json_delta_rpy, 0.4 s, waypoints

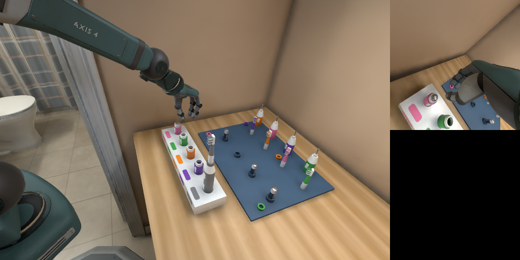R 542 -165 115, 1 0 -100, 93 -36 1, 19, tips 15 30 124, 22 64 125, 4 64 125. Base. Camera 53 -459 485, 70 38 -61, 49 -87 2

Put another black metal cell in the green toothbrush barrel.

{"arm": {"position": {"x": 60.4, "y": -115.7, "z": -2.2}, "rotation": {"roll": -0.4, "pitch": 0.6, "yaw": -7.4}, "thumb": {"thumb_x": 0.0, "thumb_y": 0.1, "thumb_z": 0.0}, "index": {"index_x": 0.0, "index_y": -0.2, "index_z": 0.1}, "middle": {"middle_x": 0.0, "middle_y": 0.1, "middle_z": 0.0}}}
